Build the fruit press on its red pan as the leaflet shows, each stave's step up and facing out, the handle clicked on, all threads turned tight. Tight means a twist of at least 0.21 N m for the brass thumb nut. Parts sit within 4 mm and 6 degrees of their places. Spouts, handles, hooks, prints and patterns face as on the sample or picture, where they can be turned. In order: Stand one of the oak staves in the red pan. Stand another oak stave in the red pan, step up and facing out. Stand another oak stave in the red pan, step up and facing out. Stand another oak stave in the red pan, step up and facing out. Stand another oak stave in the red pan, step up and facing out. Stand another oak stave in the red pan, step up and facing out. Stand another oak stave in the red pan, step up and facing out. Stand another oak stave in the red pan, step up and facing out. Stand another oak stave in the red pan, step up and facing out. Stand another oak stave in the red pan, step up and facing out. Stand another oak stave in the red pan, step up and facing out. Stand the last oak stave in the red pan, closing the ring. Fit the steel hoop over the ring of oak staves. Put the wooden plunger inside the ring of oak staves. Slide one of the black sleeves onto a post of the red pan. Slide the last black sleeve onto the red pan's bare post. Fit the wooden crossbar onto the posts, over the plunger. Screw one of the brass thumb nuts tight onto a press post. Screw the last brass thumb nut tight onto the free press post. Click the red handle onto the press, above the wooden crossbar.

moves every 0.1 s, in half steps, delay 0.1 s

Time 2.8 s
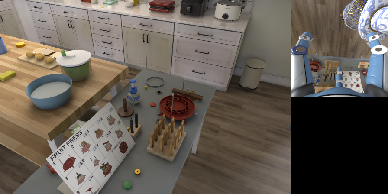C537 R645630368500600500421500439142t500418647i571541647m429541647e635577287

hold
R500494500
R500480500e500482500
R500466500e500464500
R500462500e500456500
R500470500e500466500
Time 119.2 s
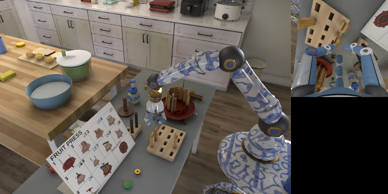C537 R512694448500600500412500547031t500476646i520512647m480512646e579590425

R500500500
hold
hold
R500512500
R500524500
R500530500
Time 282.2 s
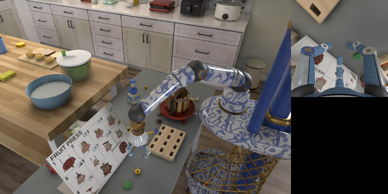C537 R491711408501600500484500401045t500469646i526516647m474516647e556621449

R488540469498496502500
R495532490
R498518500
hold
hold
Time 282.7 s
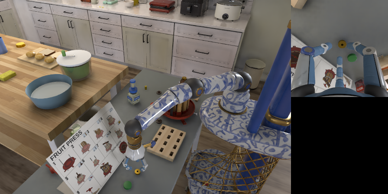C537 R488720399501600500488500401045t500469646i526516647m474516647e554636443

R498498502
hold
hold
hold
R504510494500500502500
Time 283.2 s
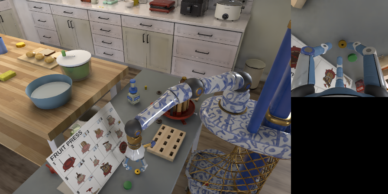C537 R488720400501600500488500401045t500469646i526516647m474516647e554636443

R507522488
R507530488500500502500
R504532494
R502530498
R500522500
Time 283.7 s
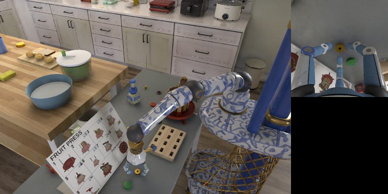C537 R489727398499600500488500401045t500469646i526516647m474516647e554638441

R500512500
hold
hold
Rt500502500i497498500m503498500
Rt500504500i495497500m505497500
Rt500504500
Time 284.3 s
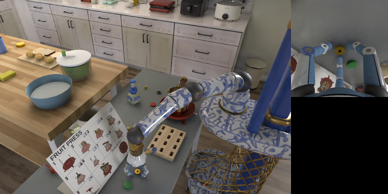C537 R489729397499600500488500401043t500470646i525515647m475515647e554640441

Rt500504500i495497500m505497500
Rt500504500i495497500m505497500
Rt500504500i495497500m505497500
Rt500504501i495497500m505497500
Rt500504501i495497500m505497500
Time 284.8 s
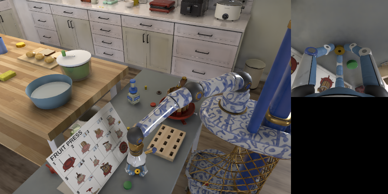C537 R489729397499600500488500401028t500477646i518511647m482511647e554640441

Rt500505500i499499499m501499499
Rt500506499i500500499
Rt500506497i492495496m508495496
Rt500509496i485491493m515491493
Rt500512493i480488489m520488489
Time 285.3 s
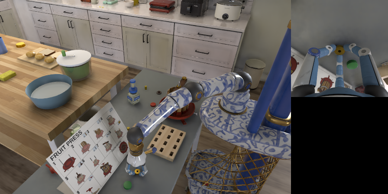C537 R489729397499600500488500401023t500481647i517510647m483510647e554640441

Rt500513494i481489490m518490490
Ri482490491
Ri483490491
hold
R500496500
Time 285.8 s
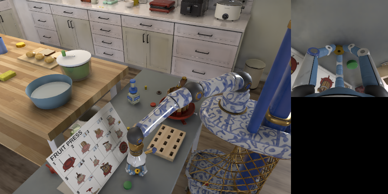C537 R489729397499600500488500401021t500480647i515509647m484509646e554640441

R500476500
R502452500
R504424502
R504402504500498500500
R509386511500494500500
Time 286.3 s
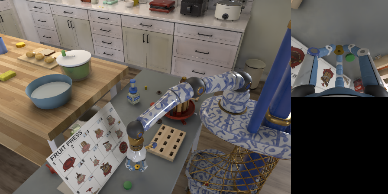C537 R489717397499600500488500401021t500480647i515509647m484509646e555634442

R518386525500490500500
R531404552500478500500
R543426577500466500500
R554448595502458500500
R558462601502454500500
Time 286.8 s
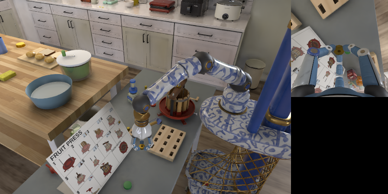C537 R496693410498600499507499400021t500480647i515509647m484509646e561608452

R558468603502452500500
R559468605502452498500
R559468605502452498500
R559468605502452498500
R559468605502452500500t500514494i484489490m517491491e571446552
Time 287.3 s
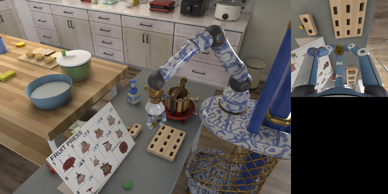C537 R512684437498600499548500412021t500480647i515509647m484509646e576586472

R559468607502454500500
R559468605502454498500
R559468605502452498500
R557468605502452498500
R556468603502454498500
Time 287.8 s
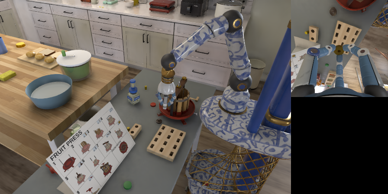C537 R527675464498600499580501440021t500480647i515509647m485509646e596574483

R554470599502456498500
R550472589502460498500
R538480570502468498500
R525492549502478500500
R514510527502488500500
